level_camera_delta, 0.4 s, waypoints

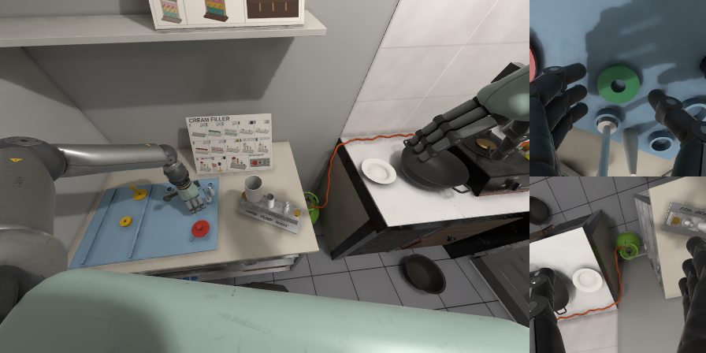R 377 242 244, 0 100 0, -99 0 10, 126, tips 0 -75 145, 23 74 147, 0 74 147, -23 74 147. L -327 742 404, 1 100 -1, -52 1 85, 62, tips 0 41 145, 23 -39 146, 0 -39 146, -23 -39 147. Base. Camera 1603, 0 80 60, 100 0 0

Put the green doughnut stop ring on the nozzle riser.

R500500500500500500500t500500500i500500500m500500500r500500500 L500519499500500500499t500500500i500501500m500500500r500500500 B500500500
